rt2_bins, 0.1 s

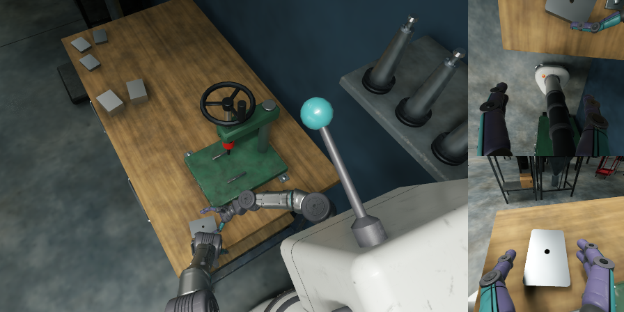R 445 44 45, 20 83 -52, 98 -18 9, 71, tips 0 -42 97, 8 41 97, -8 41 97. L 310 98 133, 0 0 -100, 0 -100 0, 83, tips 0 50 96, 8 -49 97, -8 -49 97. Camera 100 157 1110, 42 -26 -87, -52 -86 1

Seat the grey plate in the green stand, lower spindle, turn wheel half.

0 128 128 127 128 127 127 23 128 128 128 128 128 128 128 128 128 128 128 128 128 128 128 0 128 128 128 128 128 128 128 128 128
